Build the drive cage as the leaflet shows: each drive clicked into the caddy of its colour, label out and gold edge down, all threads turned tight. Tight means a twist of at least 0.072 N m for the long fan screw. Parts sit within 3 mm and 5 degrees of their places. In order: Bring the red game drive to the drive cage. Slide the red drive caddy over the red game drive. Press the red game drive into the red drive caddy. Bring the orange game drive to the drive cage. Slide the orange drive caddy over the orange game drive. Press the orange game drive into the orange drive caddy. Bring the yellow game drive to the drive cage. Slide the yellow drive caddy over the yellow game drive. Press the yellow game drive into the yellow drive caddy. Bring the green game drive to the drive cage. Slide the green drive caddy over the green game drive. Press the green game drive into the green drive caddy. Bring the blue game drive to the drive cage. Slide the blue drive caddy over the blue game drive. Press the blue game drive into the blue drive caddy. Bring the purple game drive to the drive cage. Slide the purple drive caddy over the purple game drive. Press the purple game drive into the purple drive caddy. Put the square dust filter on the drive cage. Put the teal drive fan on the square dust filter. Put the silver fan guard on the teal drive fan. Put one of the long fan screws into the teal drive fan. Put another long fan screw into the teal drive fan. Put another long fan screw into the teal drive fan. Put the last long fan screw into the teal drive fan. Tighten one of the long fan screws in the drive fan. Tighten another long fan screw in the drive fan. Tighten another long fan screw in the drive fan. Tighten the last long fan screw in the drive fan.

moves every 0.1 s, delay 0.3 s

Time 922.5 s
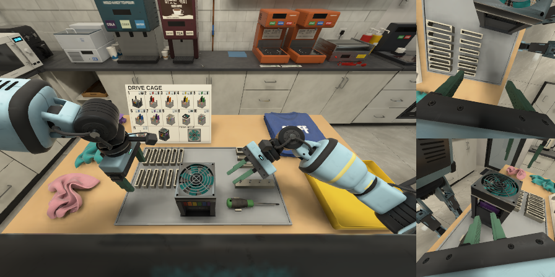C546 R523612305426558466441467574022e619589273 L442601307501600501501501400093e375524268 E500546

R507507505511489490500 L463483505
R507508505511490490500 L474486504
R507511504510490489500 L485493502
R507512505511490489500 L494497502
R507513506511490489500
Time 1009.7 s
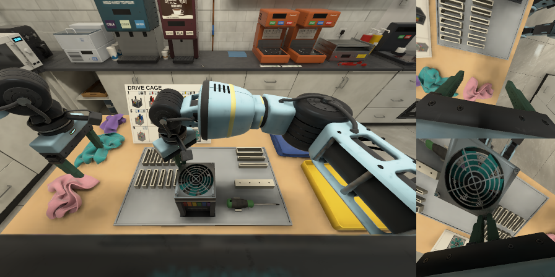C546 R481604315500600500409500458008e557550305 L416589309500600500500500400093e365530252 E500546

R500500500500556501500
R500500500500556501500
R500500500500555500500
R500500500500555500500
R500500500500556500500
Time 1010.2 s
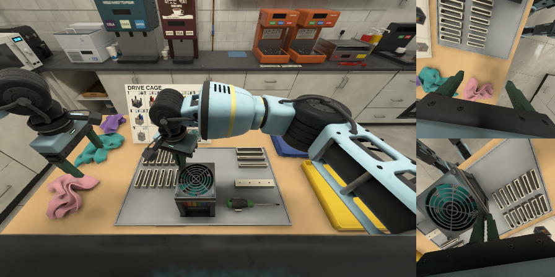C546 R481604315500600500414500550008e558550305 L416589309500600500500500400093e365530252 E500546

R500500500500556501500
R500500500500556501500
R500500500499556500500
R500500500499556500500
R500500500500555500500
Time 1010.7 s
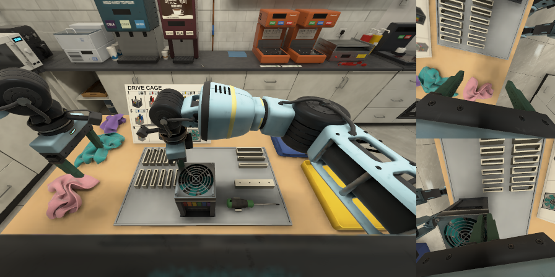C546 R481604315500600500502500600008e558551305 L416589309500600500500500400093e365530252 E500546

R500500500500555500500
R500500500500556500500
R500500500500556500500
R500500500500556500500
R500500500500556500500
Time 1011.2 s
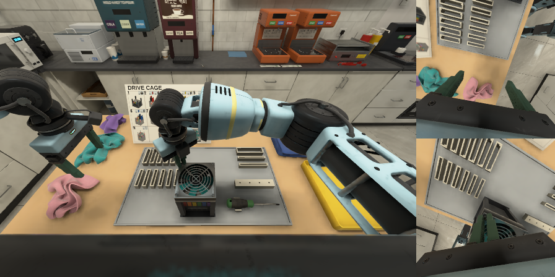C546 R481604315500600500589500547008e558553305 L416589309500600500500500400093e365530252 E500546

R500500500500556500500e499507499
R500500500500555500500
R500500500500555500500
R500500500500557501500
R500500500500556501500
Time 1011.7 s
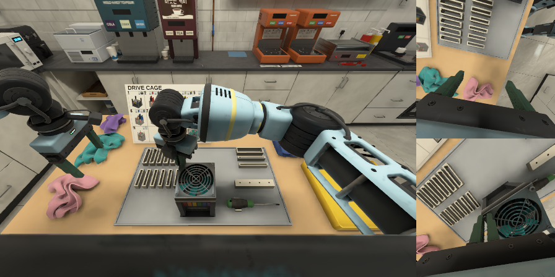C546 R481604315500600500584500445008e557555305 L416589309500600500500500400093e365530252 E500546

R500500500499538500500
R501500500499514500510
R501500500500483500507
R500500500500456500500
R500500500500445500500
